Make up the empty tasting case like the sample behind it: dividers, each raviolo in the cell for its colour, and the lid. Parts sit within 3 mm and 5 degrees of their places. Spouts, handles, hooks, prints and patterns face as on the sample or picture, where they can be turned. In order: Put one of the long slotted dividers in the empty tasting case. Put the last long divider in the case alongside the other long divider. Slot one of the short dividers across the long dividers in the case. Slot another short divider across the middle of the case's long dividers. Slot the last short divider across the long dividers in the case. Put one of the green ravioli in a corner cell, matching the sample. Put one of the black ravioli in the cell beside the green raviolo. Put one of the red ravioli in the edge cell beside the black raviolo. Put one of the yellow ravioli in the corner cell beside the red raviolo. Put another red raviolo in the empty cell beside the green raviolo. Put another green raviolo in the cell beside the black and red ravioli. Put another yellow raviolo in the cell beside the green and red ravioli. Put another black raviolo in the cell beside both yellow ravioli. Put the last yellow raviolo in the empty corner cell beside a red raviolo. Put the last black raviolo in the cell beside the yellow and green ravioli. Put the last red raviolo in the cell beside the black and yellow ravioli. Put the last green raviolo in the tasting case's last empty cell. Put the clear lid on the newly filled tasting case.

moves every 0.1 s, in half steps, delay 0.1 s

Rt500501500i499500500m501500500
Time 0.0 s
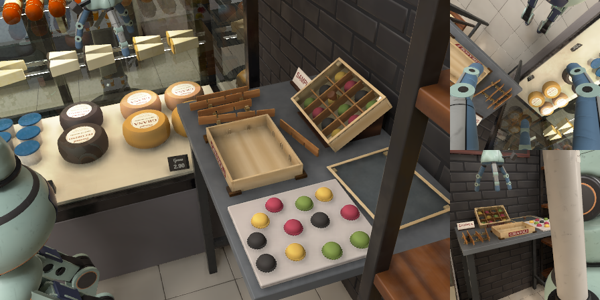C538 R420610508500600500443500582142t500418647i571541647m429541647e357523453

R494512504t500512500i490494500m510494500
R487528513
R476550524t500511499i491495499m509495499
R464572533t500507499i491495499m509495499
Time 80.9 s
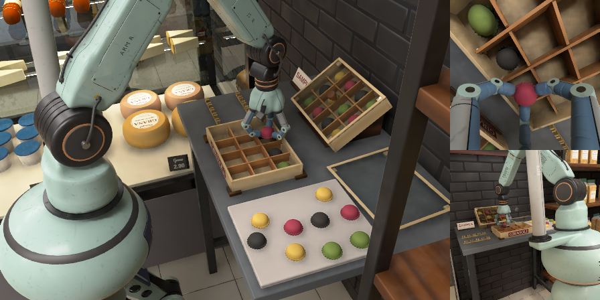C538 R515678493500600500428500570035t500474632i523512633m478512632e471548458

R500496500t500496500i503502500m497502500
R498470501t500495500i504502500m496502500
R498450495500502500500m496502500
R494464461i502501500m497502500
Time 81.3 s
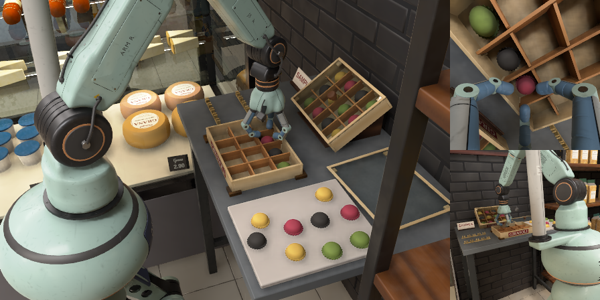C538 R515676493500600500428500570040t500471632i525514633m476513632e470547458

R491488425500504500500i501501500
R489500406500506500500
R487502401500508500500
R485502397498508501500
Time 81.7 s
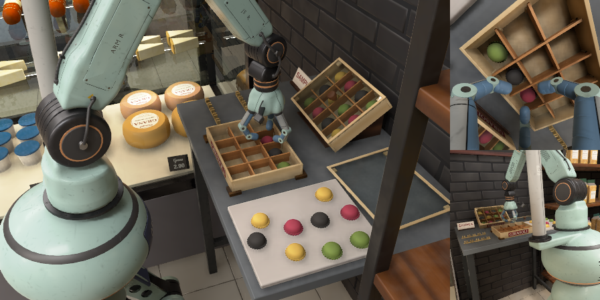C538 R513671479500600500430500572045t500469632i527515633m473515632e466541450

R485502397498508501500
R486502399500508500500
R486502399500508500500
R485502397498508501500
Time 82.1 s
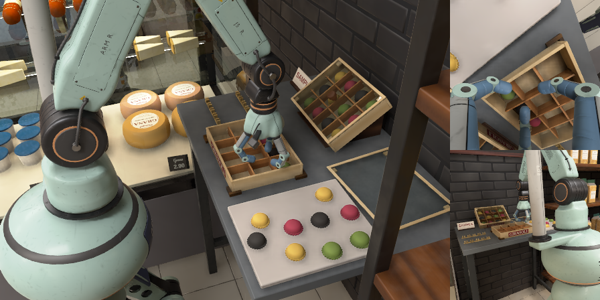C538 R510672456500600501435500576046t500469632i527515633m473515632e464537439

R485502397498508501500
R486502399498508501500
R487504401498508501500
R488510413498508501500
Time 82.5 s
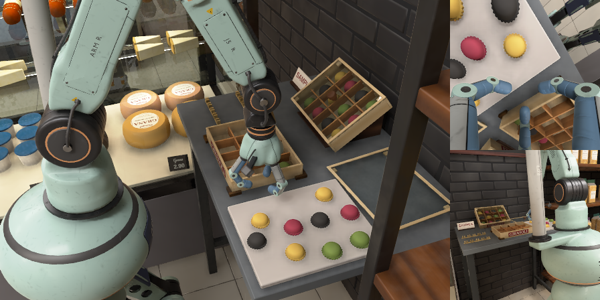C538 R507672434500600501440499580046t500469632i527515633m473515632e462535430

R489518431498506501500
R496524460497504499500
R499526483497504499500
R500516496
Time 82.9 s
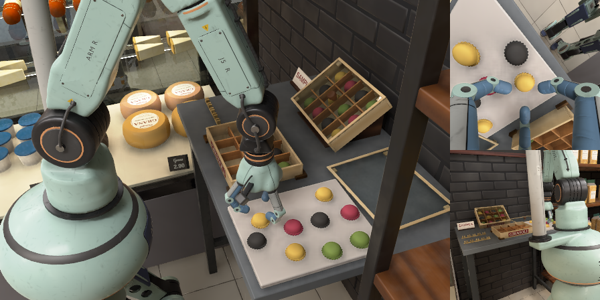C538 R505675419500600501444500583046t500469632i527515633m473515632e465536424

hold
hold
R501520502t500504500i495498500m504498500
R503540503
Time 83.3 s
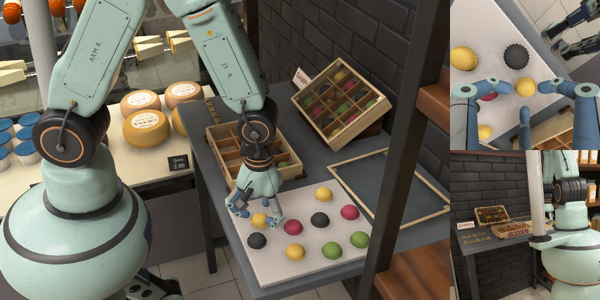C538 R505677418500600500445500583046t500469632i527515633m473515632e466537424

R504532500m504498500
R502514499t500505500i496497500m504498500
Ri500499500m504498500
Rt500504500i501500500m500501500
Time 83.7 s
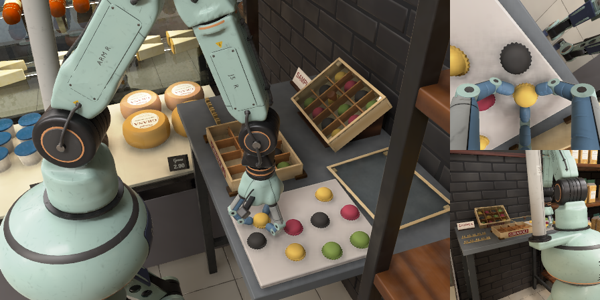C538 R505683418500600500445500583036t500473632i522513633m477513632e472540424

Rt500500499i498499499m502499499
Rt500502498i494497497m505497497
Rt500504497i491495496m508495496
R500498500
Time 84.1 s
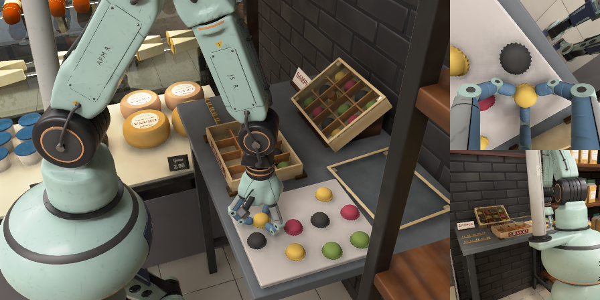C538 R505683418500600500445500583035t500474632i522513632m477513632e472540424

R500494500
R500486500
R501476502
R500460504i493496496m508497496
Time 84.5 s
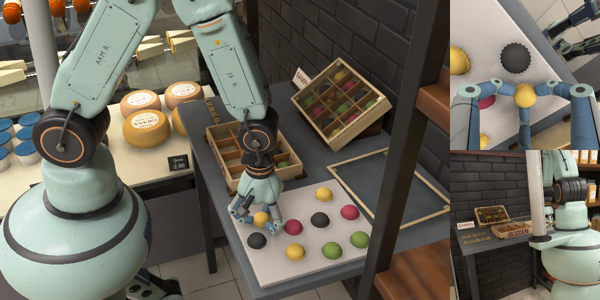C538 R505682418500600500445500583035t500474632i521513632m477512632e470540424

R500450515
R502462549
R506480583
R509492599501502502500
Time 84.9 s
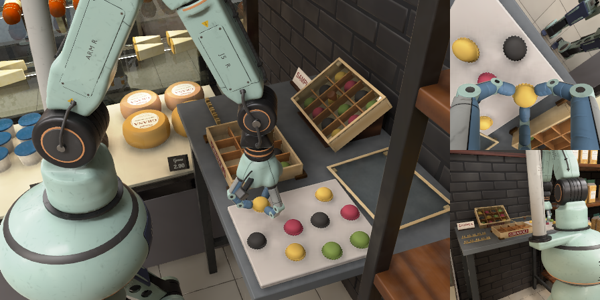C538 R505673423501600500445501583035t500474632i521513632m477512632e463535427

R508498603
R507502604
R508500602502502499500
R508500602
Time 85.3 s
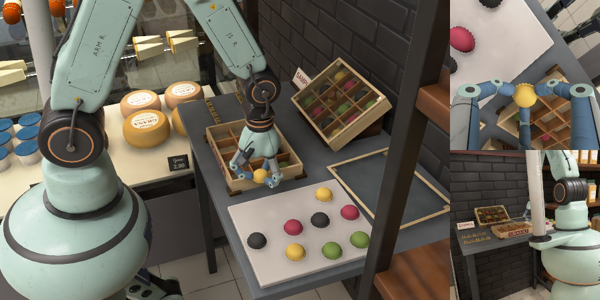C538 R507672446500600499446500584035t500474632i521513632m477512632e463535436

R506500602
R507502604502502499500
R508500602
R508500602
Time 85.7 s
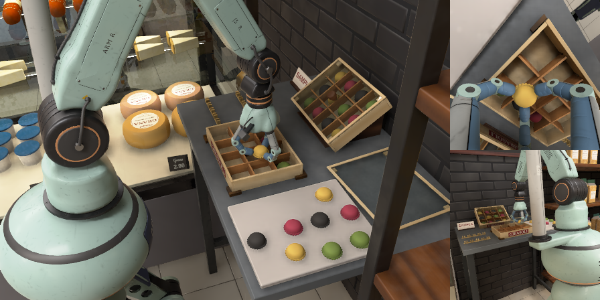C538 R509672468500600499447501585035t500474632i521513632m477512632e464538445

R506500602501502502500
R506500602
R507502600502502499500
R508506586
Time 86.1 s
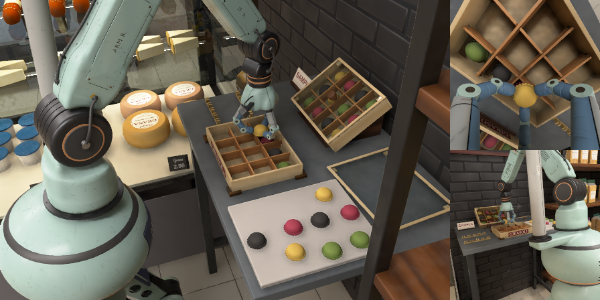C538 R510672491500600499448501585035t500474632i521513632m477512632e466543456

R506512567502502499500
R503518542
R502522519
R502514504
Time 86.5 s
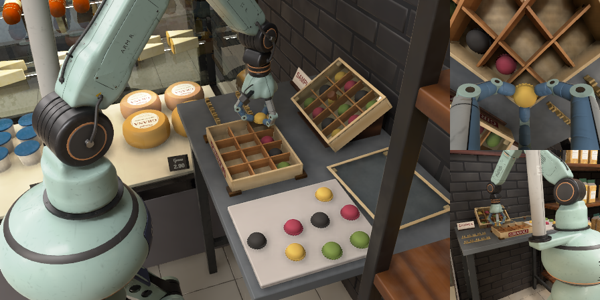C538 R511675506500600499449501586035t500474632i521513632m477512632e468549464

R500504500
hold
hold
R498506496t500503498i495496497m506498497
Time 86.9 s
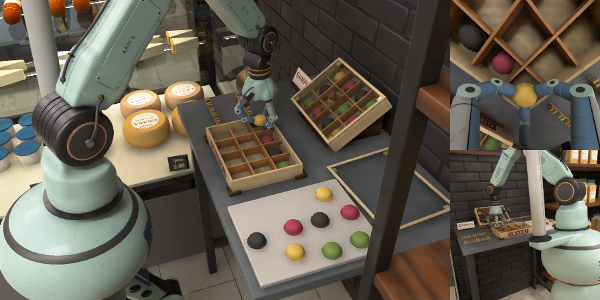C538 R511677507500600500449500586035t500474632i521513632m477512632e469550465

R498510495t500501499i498499499m502499499
Rt500499500i501501500m499501500
R501496497t500497500i503502500m497502500
R499470498t500495500i504502500m496502500
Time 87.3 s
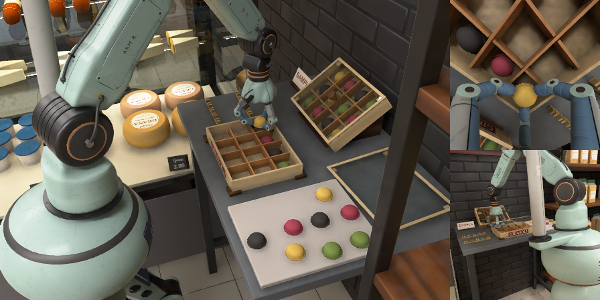C538 R511678506500600500449500586035t500474632i522513632m477512632e469550465

R501450493t500496500i504502500
R506462458m498501500
R510490419
R512502398m500501500
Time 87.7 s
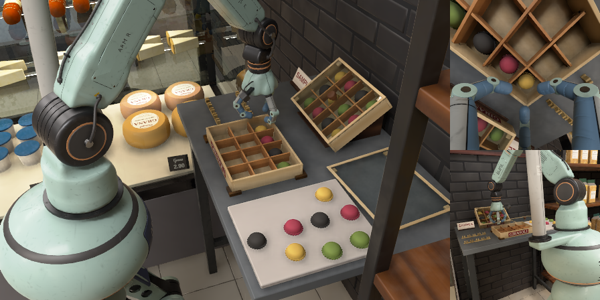C538 R511671502500600500449500586044t500469632i526515632m473514632e467546461

R513502391
R512502390
R513502387
R514502389
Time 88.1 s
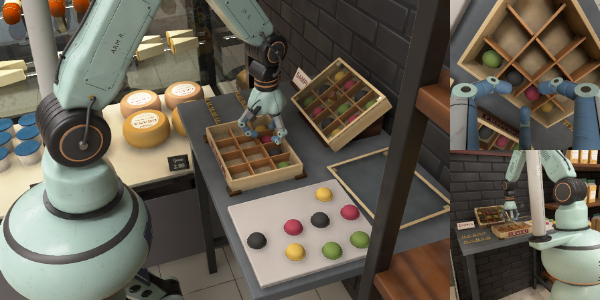C538 R514671479500600501449500586045t500469632i526515632m474515632e467541449

R515502391
R513502391
R512502390498500501500
R513502387
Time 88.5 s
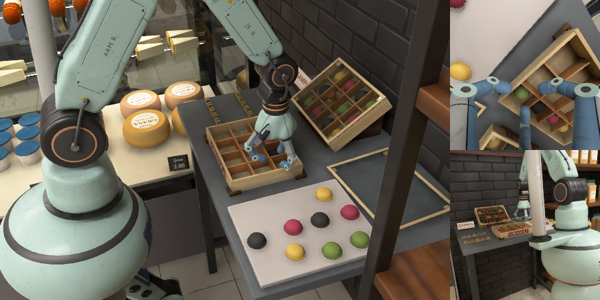C538 R517671454500600501449500586045t500469632i526515632m474515632e467539439

R513502387
R513502391
R513504391
R512510403
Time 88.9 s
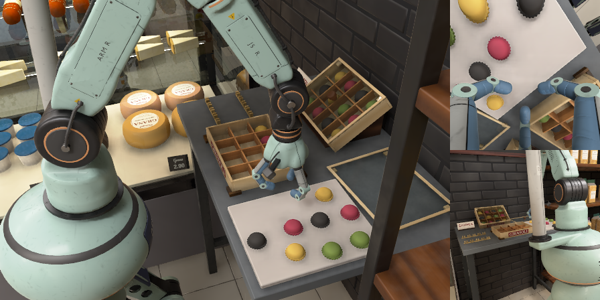C538 R520672430500600501449499586045t500469632i526515632m474515632e469539429

R510516419
R507524451
R504526479
R500518496
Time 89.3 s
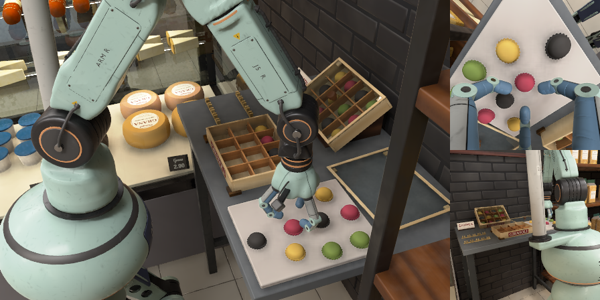C538 R523675412500600501449500586045t500469632i526515632m474515632e473542421

hold
hold
hold
hold
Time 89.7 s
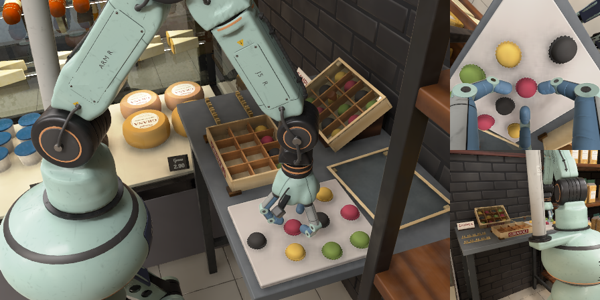C538 R523677412500600500449500586045t500469632i526515632m474515632e475543421

R502520504t500503500i496498500m504498500
R502538504
R503532503i496498500m504498500
R503514501t500505500i496497500m504498500
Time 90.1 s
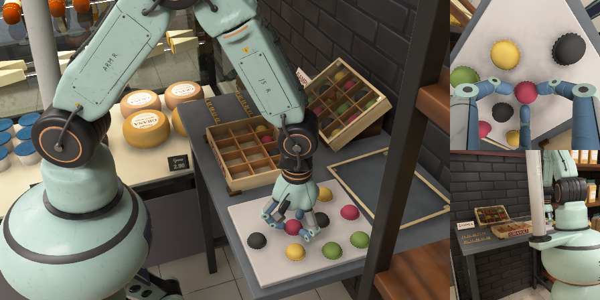C538 R523683412500600500449500586039t500472632i523514632m476514632e478545421

R500504500i501500500m504498500
Ri501500500m499500500
Rt500498500i499500500m501500500
Rt500500499i496498499m503498499
Rt500502498i493496497m506496497
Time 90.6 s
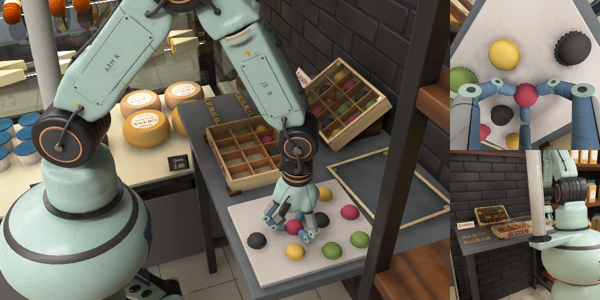C538 R523683412500600500449500586036t500474632i523513632m478513632e479546421

R500498500t500505498i492495496m508495496
R500494500t500504499i493497497m507497497
R500486500t500503499i495497498m506498498
R500476500m506499498
